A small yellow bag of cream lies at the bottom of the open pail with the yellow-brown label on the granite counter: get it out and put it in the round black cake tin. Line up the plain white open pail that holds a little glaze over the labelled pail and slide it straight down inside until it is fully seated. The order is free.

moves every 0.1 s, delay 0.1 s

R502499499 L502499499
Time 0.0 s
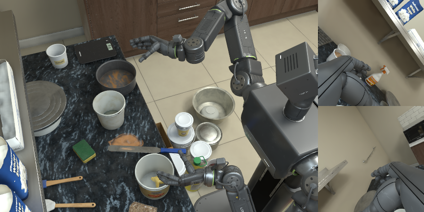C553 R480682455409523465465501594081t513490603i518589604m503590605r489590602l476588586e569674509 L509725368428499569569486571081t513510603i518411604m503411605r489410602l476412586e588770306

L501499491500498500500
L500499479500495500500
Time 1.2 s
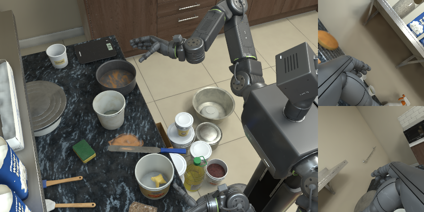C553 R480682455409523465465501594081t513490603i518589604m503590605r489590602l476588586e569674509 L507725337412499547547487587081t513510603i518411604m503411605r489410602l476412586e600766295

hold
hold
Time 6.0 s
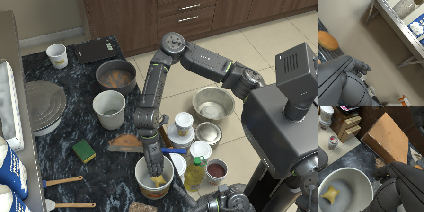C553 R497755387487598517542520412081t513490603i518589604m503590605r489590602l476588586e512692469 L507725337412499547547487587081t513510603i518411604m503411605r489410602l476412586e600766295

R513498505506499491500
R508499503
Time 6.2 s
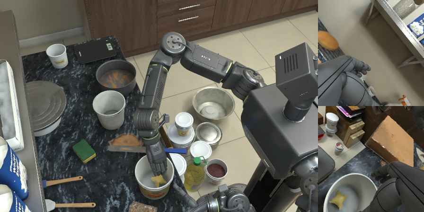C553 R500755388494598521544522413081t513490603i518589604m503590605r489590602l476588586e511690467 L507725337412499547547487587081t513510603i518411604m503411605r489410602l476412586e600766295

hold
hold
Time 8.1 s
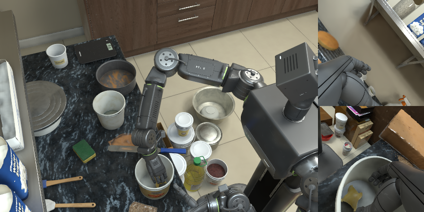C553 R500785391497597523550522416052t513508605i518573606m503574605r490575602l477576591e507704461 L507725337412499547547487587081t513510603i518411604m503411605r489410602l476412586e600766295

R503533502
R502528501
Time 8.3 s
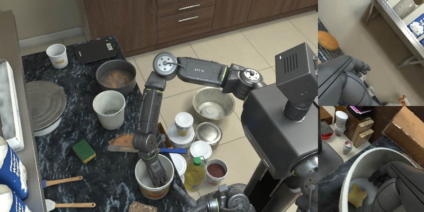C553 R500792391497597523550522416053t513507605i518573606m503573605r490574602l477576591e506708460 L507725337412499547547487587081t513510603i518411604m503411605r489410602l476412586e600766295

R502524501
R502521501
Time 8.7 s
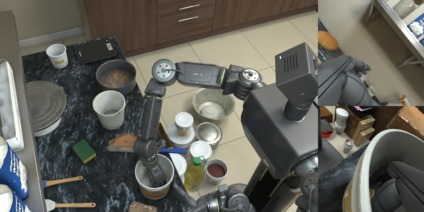C553 R501803392497597523550522416056t513505605i518574606m503573605r490574602l477576591e506714458 L507725337412499547547487587081t513510603i518411604m503411605r489410602l476412586e600766295

R501504500
hold
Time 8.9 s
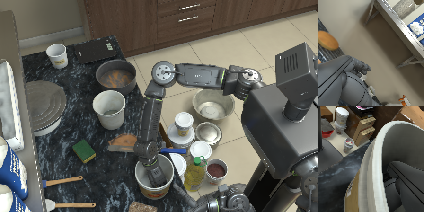C553 R501805392497597523550522416056t513505605i518574606m503573605r490574602l477576591e506715457 L507725337412499547547487587081t513510603i518411604m503411605r489410602l476412586e600766295

hold
R501500501t500502500i500498500m500497500r500497500l500496500
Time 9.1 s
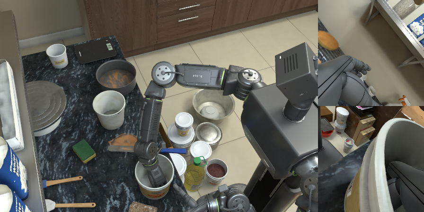C553 R501805392497597523550522416056t513505605i518574606m503573605r490574602l477576591e506715457 L507725337412499547547487587081t513510603i518411604m503411605r489410602l476412586e600766295

R501501500t500504500i500496500m500495500r500495500l500493500
Rm500495500r500495500l500494500
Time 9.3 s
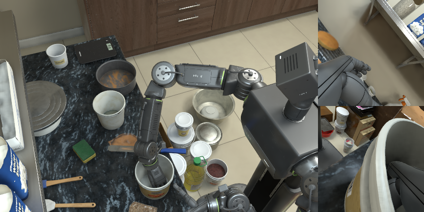C553 R501805392497597523550522416054t513506605i518573606m503572605r490573602l477573591e506715457 L507725337412499547547487587081t513510603i518411604m503411605r489410602l476412586e600766295

Rt500504500i500496500m500495500r500495500l500494500
R501500500t500504500i500496500m500495500r500495500l500494500
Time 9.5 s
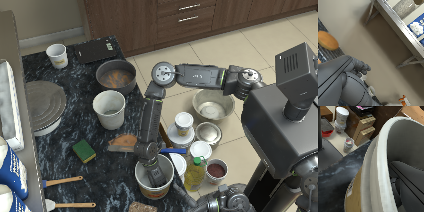C553 R501805392497597523550522416048t513508605i518570606m503568605r490569602l477568591e506715457 L507725337412499547547487587081t513510603i518411604m503411605r489410602l476412586e600766295

Rt500504500i500496500m500495500r500495500l500494500
Rt500504500i500495500m500495500r500495500l500494500
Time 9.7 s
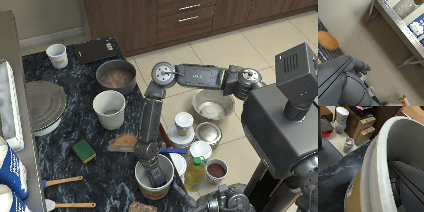C553 R501805391497597523550522416043t513511605i518567606m504565605r490566602l477564591e506715457 L507725337412499547547487587081t513510603i518411604m503411605r489410602l476412586e600766295

Rt500504500i500495500m500495500r500495500l500494500
Rt500504500i500494500m500495500r500495500l500495500
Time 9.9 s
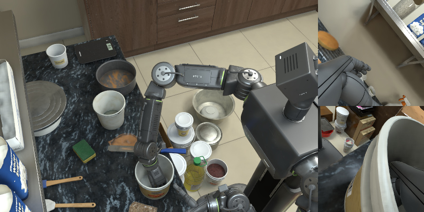C553 R501805392497597523550522416036t513514605i518564606m504561605r490562602l477560591e506715457 L507725337412499547547487587081t513510603i518411604m503411605r489410602l476412586e600766295

Rt500505500i500494500m500495500r500495500l500495500
Rt500505500i500494500m500495500r500495500l500495500
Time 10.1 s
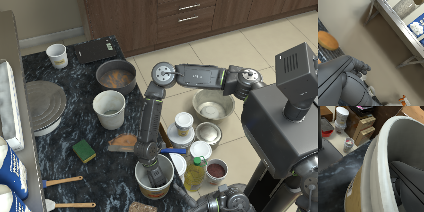C553 R501805391497597523550522416033t513514605i518561606m504559605r490560602l477557591e506715457 L507725337412499547547487587081t513510603i518411604m503411605r489410602l476412586e600766295

Rt500506500i500493500m500494500r500495500l500495500
Rt500507499i500493499m500494499r500495500l500495500
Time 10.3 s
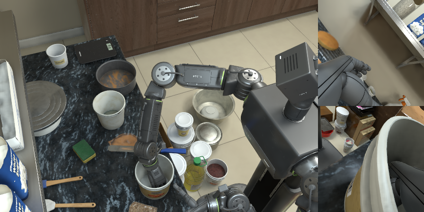C553 R501805391497597523550522416030t513516605i518559606m504557606r490557602l477554591e506715457 L507725337412499547547487587081t513510603i518411604m503411605r489410602l476412586e600766295

Rt500508499i500492499m500493499r500495500l500495500
Rt500503499i500492499m500493499r500495500l500495500
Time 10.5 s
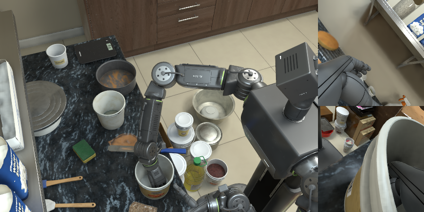C553 R501805391497597523550522416027t513516605i518556606m504555606r490554602l477551591e506715457 L507725337412499547547487587081t513510603i518411604m503411605r489410602l476412586e600766295

Rr500495500l500495500
Ri500492499m500493499r500495500l500495500
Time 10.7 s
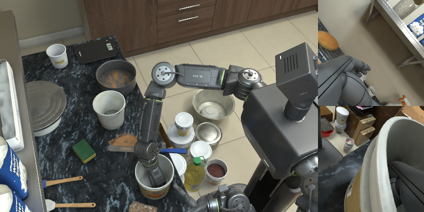C553 R501805391497597523550522416026t512514605i518553606m503553606r490550602l476548592e506715457 L507725337412499547547487587081t513510603i518411604m503411605r489410602l476412586e600766295

R501498501t500504499i500493499m500493499r500494500l500495500
R501492501t500505500i500492499m500493499r500494500l501495500
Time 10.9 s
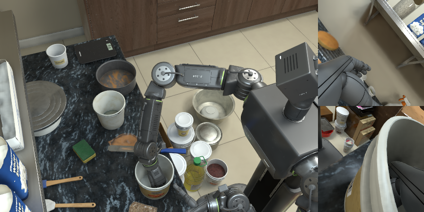C553 R501805392497597523550522416026t512512605i518551606m503550606r490547603l476544592e506715457 L507725337412499547547487587081t513510603i518411604m503411605r489410602l476412586e600766295

R501484500t501505500i500492499m500492499r500494500
R500477499i500492499m500492499r500494499
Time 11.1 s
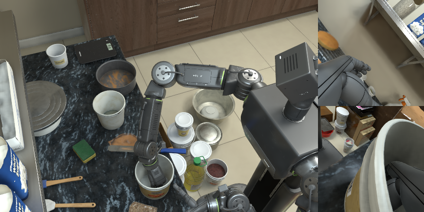C553 R501803392497597523550522416026t512510605i518548606m503548607r489543603l477541592e506714458 L507725337412499547547487587081t513510603i518411604m503411605r489410602l476412586e600766295

R500471499i500491498m500492498r500495499l500499500
R499462498i499495498m500491498e501480504
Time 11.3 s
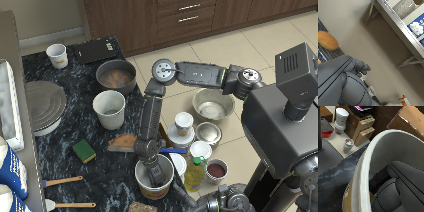C553 R500800391497597523550522416025t513509605i518547607m503546607r489541603l477540592e506713459 L507725337412499547547487587081t513510603i518411604m503411605r489410602l476412586e600766295

R497454497t500515499i499493498m500496498e502475505
R497448497500499500500t500522497i499491497m501495497e503472505
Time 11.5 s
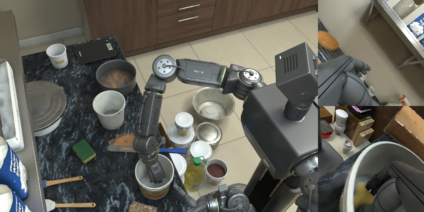C553 R500791391497597523550522416024t513508605i518546606m503544607r489540603l477540592e507707460 L507725337412499547547487587081t513510603i518411604m503411605r489410602l476412586e600766295

R497445498t501526496i499488496m501494496
R497443500
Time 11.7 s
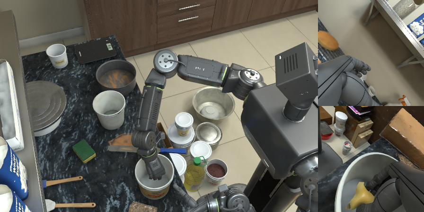C553 R499781390496597523551522416021t513511605i519545606m503544607r489540603l477540592e507702462 L507725337412499547547487587081t513510603i518411604m503411605r489410602l476412586e600766295

R497444502t501524496i498488496m501492497
R498450502t501524495i498488495m501491496e506478506
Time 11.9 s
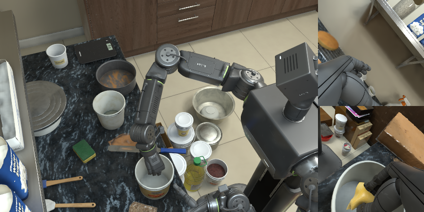C553 R498771391496597523551521416020t513512605i518544606m503544607r489540603l477540592e509698464 L507725337412499547547487587081t513510603i518411604m503411605r489410602l476412586e600766295

R499459503t501525495
R500474502
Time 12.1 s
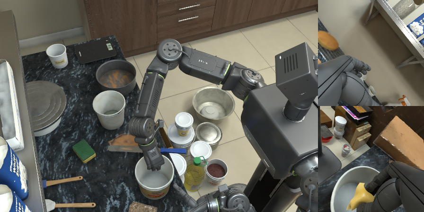C553 R498765391496597523551521416019t513512605i517543606m504544607r489540603l477540592e509696465 L507725337412499547547487587081t513510603i518411604m503411605r489410602l476412586e600766295

hold
hold
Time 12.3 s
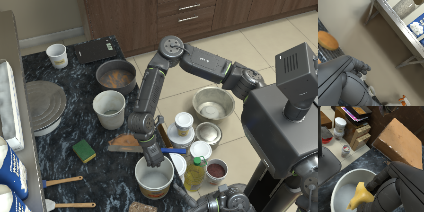C553 R498760391496597523551521416019t513512605i517544606m503544607r489540603l477540592e510693466 L507725337412499547547487587081t513510603i518411604m503411605r489410602l476412586e600766295

hold
hold
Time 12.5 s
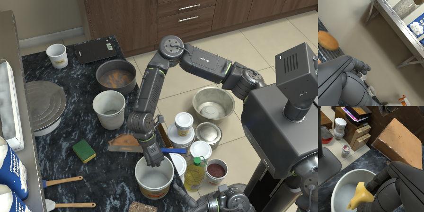C553 R498760391496597523551521417019t513512605i517544606m503544607r489540603l477540592e510693466 L507725337412499547547487587081t513510603i518411604m503411605r489410602l476412586e600766295

hold
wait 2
R497499511499505502500
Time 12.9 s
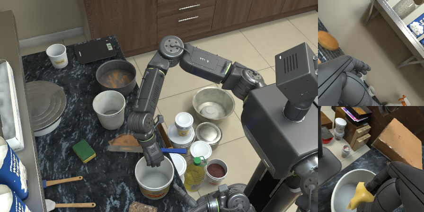C553 R498760391497597523551522417019t513512605i517544606m503544607r489540603l477540592e510693466 L507725337412499547547487587081t513510603i518411604m503411605r489410602l476412586e600766295

R493499523498510503500
R489499536497516505500
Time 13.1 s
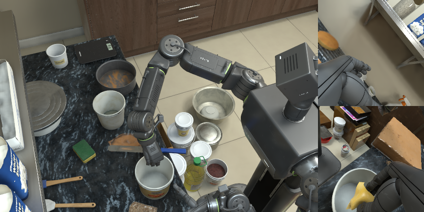C553 R497760393496597523548522415019t513513605i517544606m503544607r489540603l477540592e511693467 L507725336412499547547487587081t513510603i518411604m503411605r489410602l476412586e600766295

R486499544496519505500e522503545
R485499548496521506500e526507547
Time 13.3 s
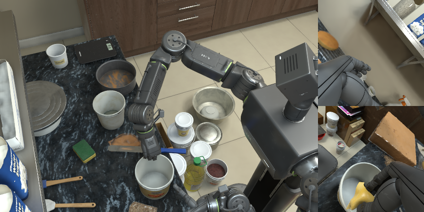C553 R494760400495598521538521410019t513513605i517544606m503544607r489540603l477540592e513693474 L507725337412499547547487587081t513510603i518411604m503411605r489410602l476412586e600766295

R484499549496522506500e528514546
R484500548497522506500e529519543
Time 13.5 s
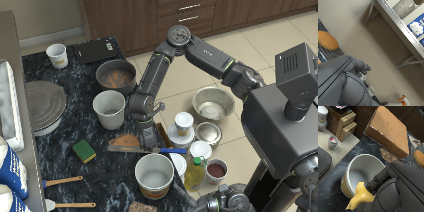C553 R491760411494598518522519404019t513513605i517544606m503544607r489540603l477540592e521696487 L507725337412499547547487587081t513510603i518411604m503411605r489410602l476412586e600766295

R484500548497522506500e532519541
R484500549497522506500e533517536
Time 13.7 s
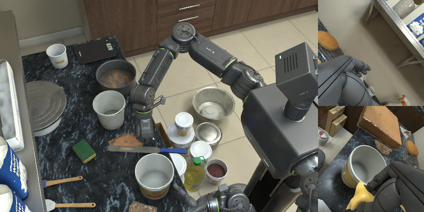C553 R488760417494598517511518402019t513513605i517544606m503544607r489540603l477540592e523697491 L507725337412499547547487587081t513510603i518411604m503411605r489410602l476412586e600766295

R484499549497521507500
R484499549497521507500
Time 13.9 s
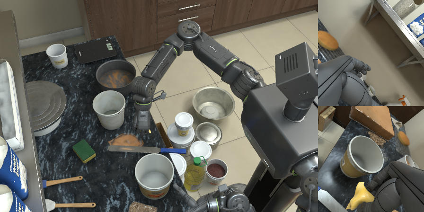C553 R484760428492598516494515401019t513513605i517544606m503544607r489540603l477540592e533702501 L507725337412499547547487587081t513510603i518411604m503411605r489410602l476412586e600766295

R484498548497521506500
R484499548496522506500
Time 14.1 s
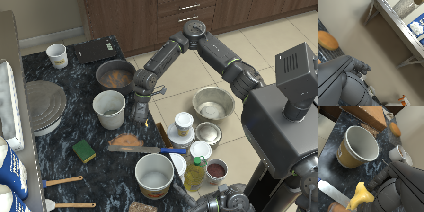C553 R482760435490598515484513402018t513513605i517544606m503544607r489540603l477540592e536704504 L507725337412499547547487587081t513510603i518411604m503411605r489410602l476412586e600766295

R484499548496522506500
R484499548497522507500
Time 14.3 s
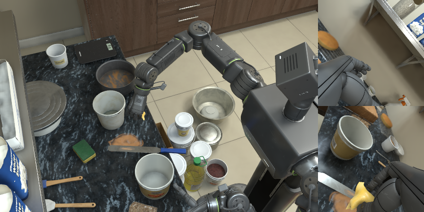C553 R478760445488598513467508406018t513513605i517544606m503544607r489540603l477540592e545710510 L507725337412499547547487587081t513510603i518411604m503411605r489410602l476412586e600766295

R484499548497522507500
R484499548497522507500
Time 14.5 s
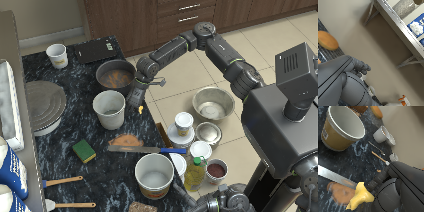C553 R474760454486598513454505411018t513513605i517544606m503544607r489540603l477540592e550713512 L507725337412499547547487587081t513510603i518411604m503411605r489410602l476412586e600766295

R484499548497522506500
R484499548497521506500
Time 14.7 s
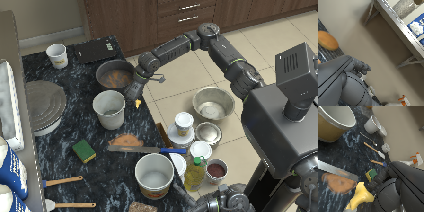C553 R472760461485598512445502416018t513513605i517544606m503544607r489540603l477540592e552714513 L507725337412499547547487587081t513510603i518411604m503411605r489410602l476412586e600766295

R484499548497521506500e516512504
R484499548496522507500
